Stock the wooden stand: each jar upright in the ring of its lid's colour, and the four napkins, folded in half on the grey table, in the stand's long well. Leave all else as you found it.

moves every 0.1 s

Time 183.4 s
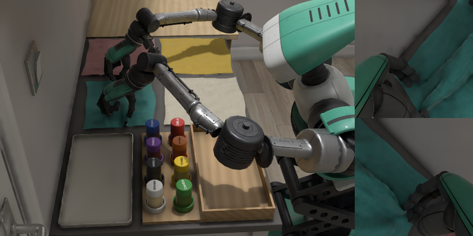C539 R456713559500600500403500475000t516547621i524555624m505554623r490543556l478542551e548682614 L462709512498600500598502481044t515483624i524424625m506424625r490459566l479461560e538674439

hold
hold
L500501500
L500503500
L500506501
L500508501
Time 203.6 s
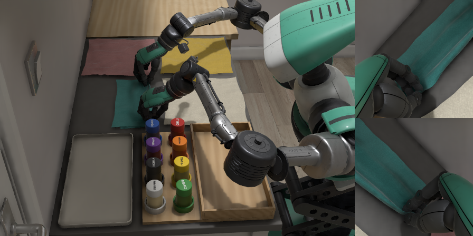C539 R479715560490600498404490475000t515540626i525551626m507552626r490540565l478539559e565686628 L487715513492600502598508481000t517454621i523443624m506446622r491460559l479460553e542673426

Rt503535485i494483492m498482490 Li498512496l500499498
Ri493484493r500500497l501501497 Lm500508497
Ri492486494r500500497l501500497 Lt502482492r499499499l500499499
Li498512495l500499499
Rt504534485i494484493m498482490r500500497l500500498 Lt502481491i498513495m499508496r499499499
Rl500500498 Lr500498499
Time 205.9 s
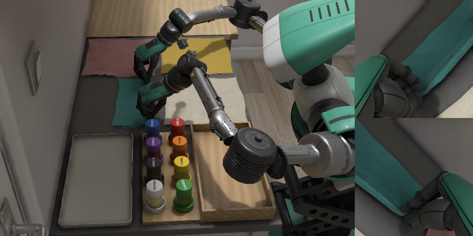C539 R479712560493600499404493475000t515542626i527548625m506551627r490543556l478542551e564685627 L486711513494600501598506481000t517455622i524444625m506447623r490457556l478458551e542672427

R501492501500500498500 L498492500500500499500
R501493501 L498493500
R500495500 L499495500
R500497500
hold
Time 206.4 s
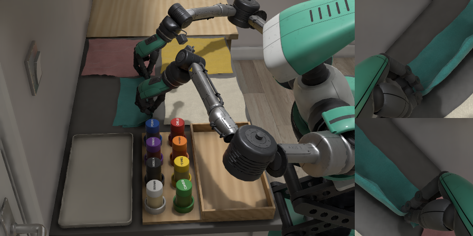C539 R479709561495600499403494475000t515542626i527548625m506551627r490543556l478542551e563684626 L485707514495600502598506481000t517455622i524444625m506447623r490457556l478458551e542671428

hold
R499495500 L498495500
R497490499 L496489499
R496486499 L494485499
R496484500 L494483500e502491503
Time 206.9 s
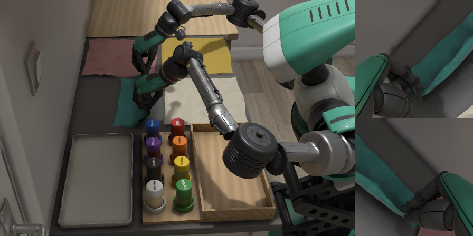C539 R478704560495600499403494475000t515542626i527548625m506551627r490543556l478542551e562683625 L483703513495600502598505481000t517455622i524444625m506447623r490457556l478458551e542670428

R497481500 L494481500500500501500
R497479500e496490496 L494479500
R497477500500500501500 L494477499
R498476500 L495476499500500501500
R499477500500500501500 L498476500
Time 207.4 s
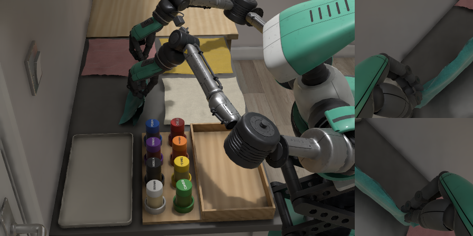C539 R476693560494600499403494475000t515542626i527548625m506551627r490543556l478542551e559678623 L480691513493600501598507481000t517455622i524444625m506447623r490457556l478458551e543665431

R499476500 L499475500500500501500
R500475500500500501500 L500474500500500501500
R501474500 L501475499500500501500
R502476500499500501500 L501476500500500502500
R502478500499500502500 L501478500e504489505
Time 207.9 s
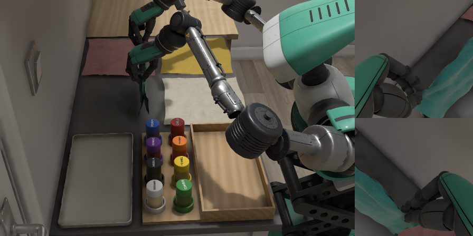C539 R476680560492600498404492475000t515542626i527548625m506551627r490543556l478542551e557674620 L480678513491600501598509480000t517455622i524444625m506447623r490457556l478458551e544661434

R502480500 L501479500e505489504
R503481500500500501500 L501481500501500501500
R503483500 L501484500
R502487500500500501500 L501487500500500501500
R501492500 L501492500
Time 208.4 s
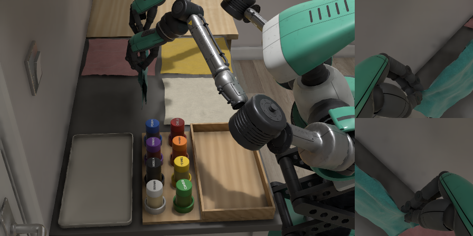C539 R477672560490599498404490475000t515542626i526548625m506551627r490543556l478542551e556671619 L480670513490599502598511480000t517455622i524444625m506447623r490457556l478458551e546656436

hold
hold
hold
R501500500
hold
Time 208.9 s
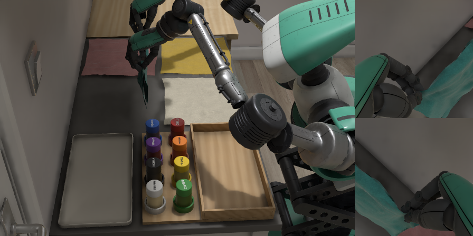C539 R477671560490599498404489475000t515542626i526548625m506551627r490543556l478542551e556671619 L480670513490599502598511480000t517455622i524444625m506447623r490457556l478458551e546656436

hold
hold
hold
hold
hold
hold
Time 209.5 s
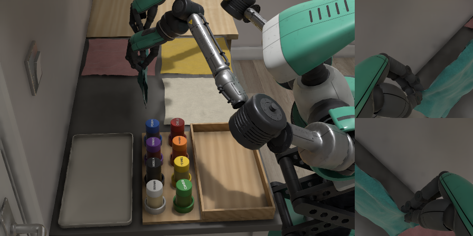C539 R477671560490599498404489475000t515542626i526548625m506551627r490543556l478542551e556671619 L480670513490599502598511481000t517455622i524444625m506447623r490457556l478458551e546656436

B498500500
B488500500
B473500500
B458500500
B448500500
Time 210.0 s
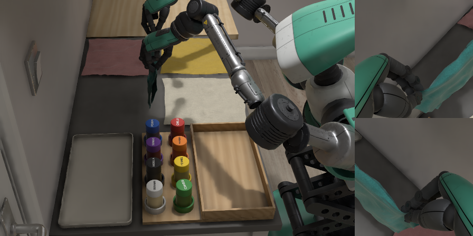C539 R489672561490599498404490475000t515542626i526548625m506551627r490543556l478542551e566671619 L493670514490599502598510480000t517455622i524444625m506447623r490457556l478458551e556656437

B443500500
B444501500
B449501499
B459500499
B472500500
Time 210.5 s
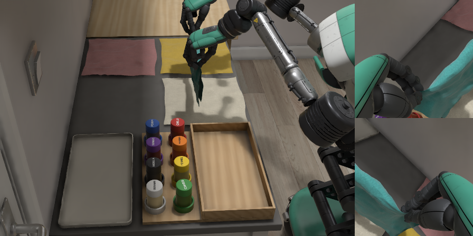C539 R517671563489599498404489475000t515542626i526548625m506551627r490543556l478542551e594671621 L521669516489599502597511480000t517455622i524444625m506447623r490457556l478458551e584656439

B487500500
hold
hold
hold
hold
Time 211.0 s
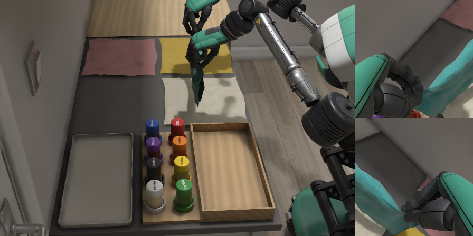C539 R518672563490599498404490475000t515542626i526548625m506551627r490543556l478542551e597671621 L521670516490599502597510480000t517455622i524444625m506447623r490457556l478458551e587656439

hold
hold
hold
hold
hold
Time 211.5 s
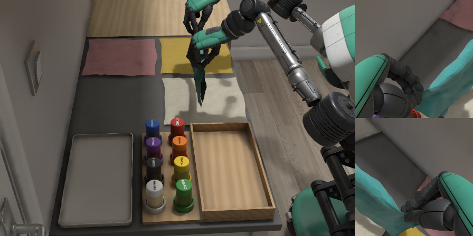C539 R518672563490599498404490475000t515542626i526548625m506551627r490543556l478542551e598671621 L521670516490599502597510480000t517455622i524444625m506447623r490457556l478458551e587656439

hold
hold
hold
hold
hold
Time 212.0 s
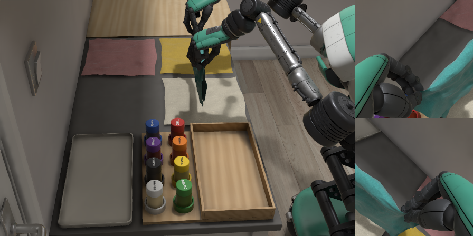C539 R518671563490599498404489475000t515542626i526548625m506551627r490543556l478542551e598671621 L521670516490599502597510480000t517455622i524444625m506447623r490457556l478458551e587656439

hold
hold
R501500494 L501500494
R502500488 L502500488
R502499483 L502500483
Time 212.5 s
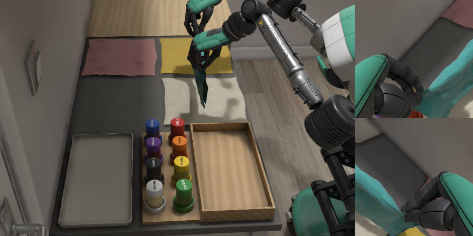C539 R519672560490599498404490475000t515542626i526548625m506551627r490543556l478542551e597671620 L522670513490599502597511480000t517455622i524444625m506447623r490457556l478458551e587657437

R502499482 L502499481
R502499480 L503499480
R503500477 L503499478
R503500474 L503499475
R503499472 L503500472e509503478
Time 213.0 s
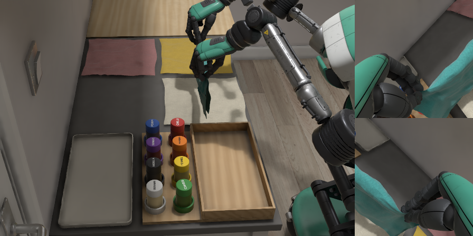C539 R520672548490599498404490475000t515542626i526548625m506551627r490543556l478542551e593669616 L523670501489599502597511480000t517455622i524444625m506447623r490457556l478458551e590659427

R503499470 L503500469
R503499468 L503499467
R502500466 L503500466
R502500464 L503500464
R503500462 L503499462
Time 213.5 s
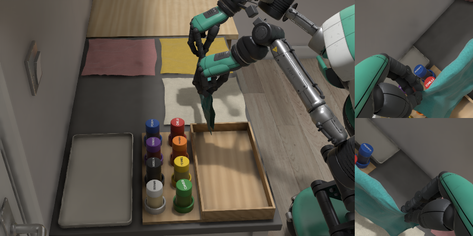C539 R521672530490599498404490475000t515542626i526548625m506551627r490543556l478542551e586665606 L524670483489599502597511480000t517455622i524444625m506447623r490457556l478458551e596663414

R503499461e490489475 L504499461e516505477
R503499460e491488474 L503500460
R503499459 L503499459
R502500457 L502499456
R502501453 L502500453
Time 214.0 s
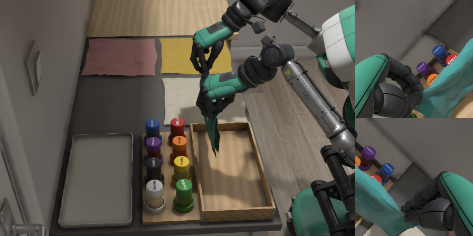C539 R522672508490599498404490475000t515542626i526548625m506551627r490543556l478542551e580659591 L526670460489599502597511480000t517455622i524444625m506447623r490457556l478458551e605668403

R501501451 L501502451
R500501452 L500502452e519507484
R499502459 L499502459e516507487
R499503469 L500502468e511506491
R499504481 L500504480
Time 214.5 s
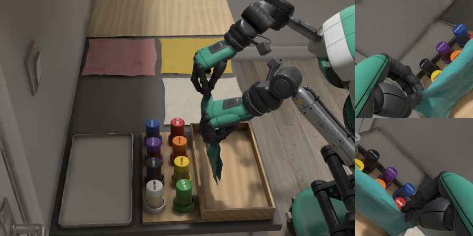C539 R522673487490599498404490475000t515542626i526548625m506551627r490543556l478542551e578656571 L526671440489599502597511480000t517455622i524444625m506447623r490457556l478458551e613672395

R499506489 L499505489
R499506494 L499506494
R500507496 L500507496
R500507497 L500508497
R500507499 L500507499
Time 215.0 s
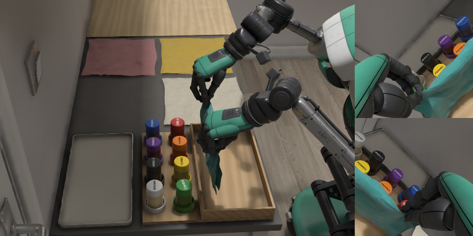C539 R522677483490599498404490475000t515542626i526548625m506551627r490543556l478542551e577657568 L525675436489599502597511480000t517455622i524444625m506447623r490457556l478458551e615675393

L500504500
hold
R501499500
hold
hold
hold
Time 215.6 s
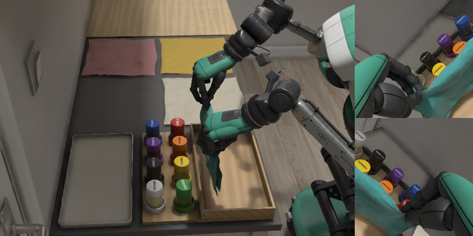C539 R522678483490599497404490475000t515542626i526548625m506551627r490543556l478542551e576658568 L525676436489599502597511480000t517455622i524444625m506447623r490457556l478458551e615675393

hold
hold
R499501499 L499500499
R498502499500500501500 L497502498
R497503498 L496503498500500501500
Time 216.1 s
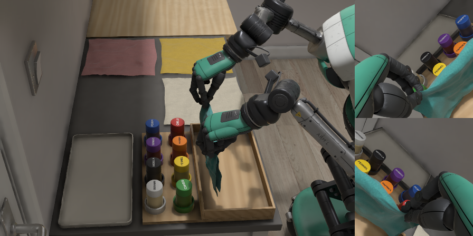C539 R521678483490599498404489475000t515542626i526548625m506551627r490543556l478542551e576658568 L524676436489599502597511480000t517455622i524444625m506447623r490457556l478458551e615675393

R497503498500500501500 L496503498
R498503498500500502500 L496504497500500501500
R498504498 L496505497500499501500
R499505499499500501500 L497505498500499502500
R499505499499500501500 L499505499
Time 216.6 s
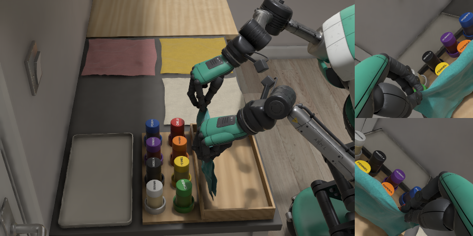C539 R520681482487599497404487475000t515542626i526548625m506551627r490543556l478542551e576659568 L522678434487599502597513481000t517455622i524444625m506447623r490457556l478458551e616677392

R500505500 L501507499501500501500
R501506500500500501500 L502508500
R502508500 L503509500500501501500
R503509500500500501500 L505510500
R504508501 L507510501500500501500
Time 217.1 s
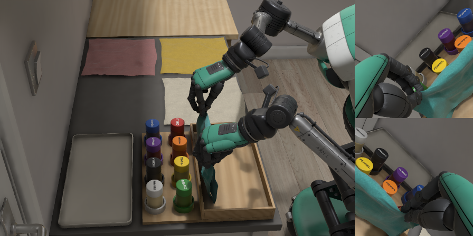C539 R520685481486599497404485475000t515542626i526548625m506551627r490543556l478542551e575660569 L523683434486599503597515480000t517455622i524444625m506447623r490457556l478458551e618679390

R506507501 L508510501
R508507501 L510509501
R511507501 L512507501
R515505501 L516505501
R519504501 L519505501
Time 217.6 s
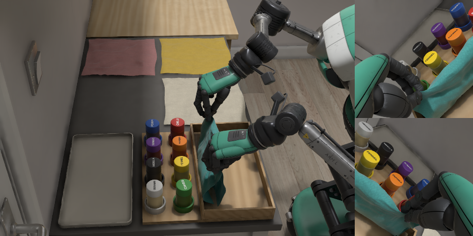C539 R524688482485599497404485475000t515542626i526548625m506551627r490543556l478542551e575661572 L528687435485599503597515481000t517455622i524444625m506447623r490457556l478458551e624682387

R520505501 L520506501
R519507501 L519507501
R517508501500500500500 L517508501
R516510501 L516509501
R515512501m498482490 L515510501
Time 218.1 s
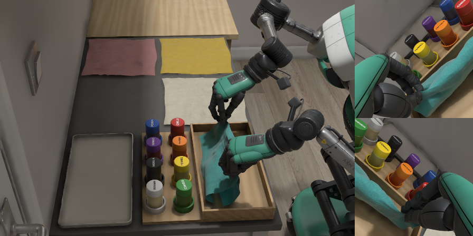C539 R534692482485599496404484475000t515542626i526548625m506551627r490543556l478542551e575661575 L538691435485599503597516481000t517455622i524444625m506447623r490457556l478458551e633685385

R514512501 L514511501
R512512501 L513512501
R511513501 L511512501
R510513501 L510511501
R509512501 L510510501
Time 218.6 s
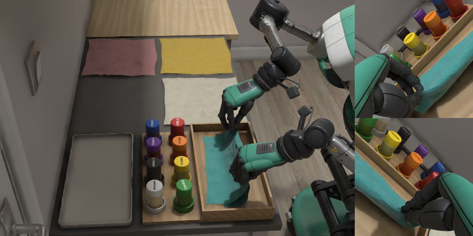C539 R541699483485599496404484475000t515541626i526548625m506551627r490543556l478542551e575663577 L545698436485599503597515481000t517455622i524444625m506447623r490457556l478458551e640687383

R509511501 L509510500
R509511500 L508510500
R507511500500500499500 L507510500
R506510500 L507509501500500499500
R505509501 L506508501
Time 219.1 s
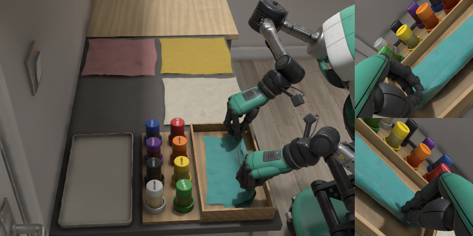C539 R545705483486599496404485475000t515541626i526548625m506551627r490543556l478542551e574665577 L549704436485599503597515481000t517455622i524444625m506447623r490457556l478458551e645688383

R505509501 L505508501
R505509500 L504508500500500499500
R504507500501499499500 L503507500
R502504500 L502503500
R501501500500500500500
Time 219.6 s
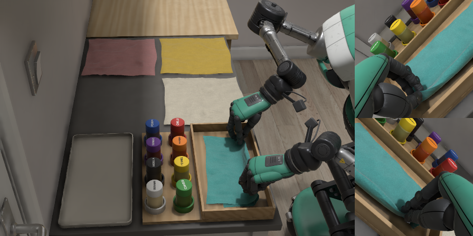C539 R547710483487599497404486474000t515541626i526548625m506551627r490543556l478542551e574666578 L551708436487599503597514481000t517455622i524444625m506447623r490457556l478458551e647689383

hold
hold
L500500500
hold
R500499500
hold
hold
R500499500
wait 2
L500497500
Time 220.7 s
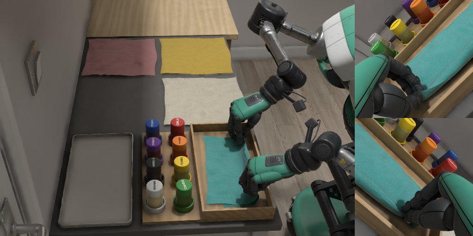C539 R547709483486599497404486475000t515541626i526548625m506551627r490543556l478542551e574666577 L551708436487599503597514481000t517455622i524444625m506447623r490457556l478458551e647689383

L500494500500500499500
L501492501
L501491501500500498500
R501499500 L501490501499500498500
L501491501
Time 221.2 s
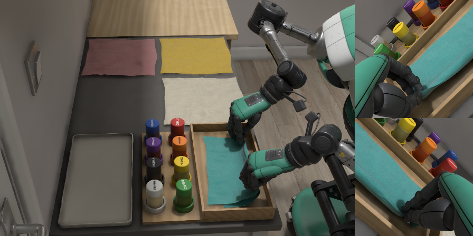C539 R547709483486599497404486475000t515541626i526548625m506551627r490543556l478542551e574666577 L551703436489599502598511481000t517455622i524444625m506447623r490457556l478458551e645688383

R500499500 L502492501500500499500
R500499500 L503493501500500499500
L504494501500500499500
L504494501500500499500
L504495501
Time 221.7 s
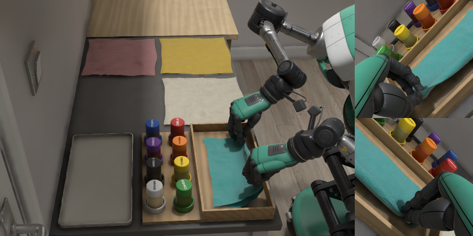C539 R547709483486599497404486475000t515541626i526548625m506551627r490543556l478542551e574666577 L553700437491600502598509481000t517455622i524444625m506447623r490457556l478458551e643687383

L503497501
R500499500
L501499500
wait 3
L499502500
L497504499
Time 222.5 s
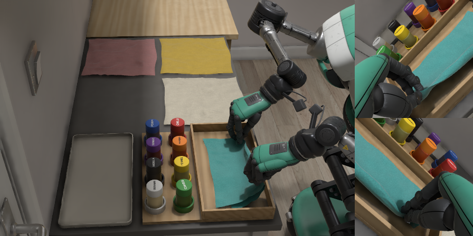C539 R547709483486599497404486475000t515541626i526548625m506551627r490543556l478542551e574666577 L553700437491600502598509481000t517455622i524444625m506447623r490457556l478458551e643687383

R500500500 L496506499
L495506499
R499501500 L495507499500500501500
L495508499
R499501500 L496509499500500501500
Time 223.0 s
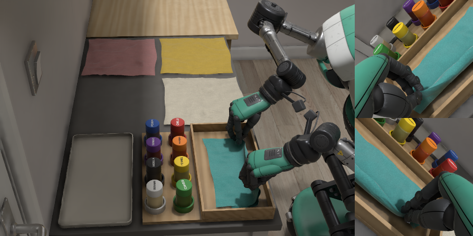C539 R547709483486599497404486475000t515541626i526548625m506551627r490543556l478542551e574666577 L551704436490600502598510481000t517455622i524444625m506447623r490457556l478458551e643688383

R499501500 L496508499500500502500
R499501500 L497508499
R499501500 L497507499
L498506500
R499501501 L498504500500500501500
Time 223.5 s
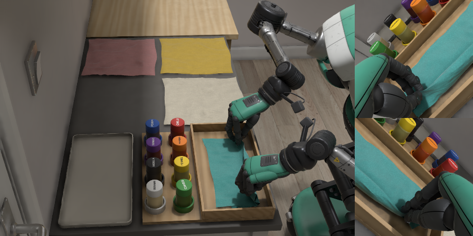C539 R546710483486599497404486475000t515541626i526548625m506551627r490543556l478542551e574666577 L549708436489599502597511481000t517455622i524444625m506447623r490457556l478458551e644689383

L499502500
hold
hold
R500500500t503531487i493489495m498484491r500500501l500500501 L500500500t501483492i498512495m499507496r500500501l500500501
R499500500t502521492i495493497m499489494r500499502l500500503 Lt500494498i499506498m500502499r500501502
Rt501503498i499503500m500501498r500499505l501498507 L499499500t498510502i500496500m500492501r500502505l500501504
